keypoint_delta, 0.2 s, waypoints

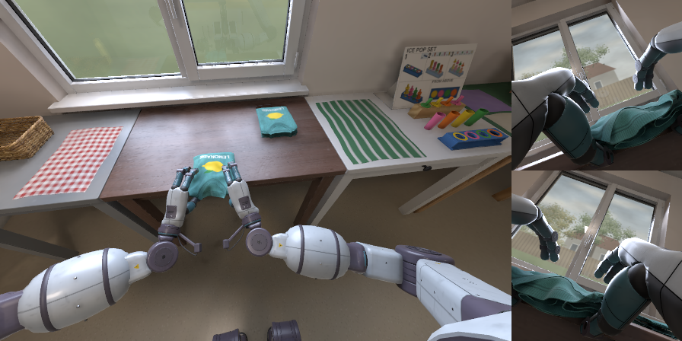R -104 537 375, -40 39 83, -6 -91 40, 80, tips 22 8 154, 30 108 155, 6 108 154. L -227 538 359, 17 39 90, 5 91 -40, 80, tips 22 -8 154, 30 -108 155, 6 -108 155. Base. Head -8 52. Camera 562, 0 79 62, 100 0 0

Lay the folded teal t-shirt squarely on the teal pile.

R501494499499496502499504498t500500500i500499500m500500500 L500494499500496502500504498t500500500i500500500m500500500 B500500500 E500500
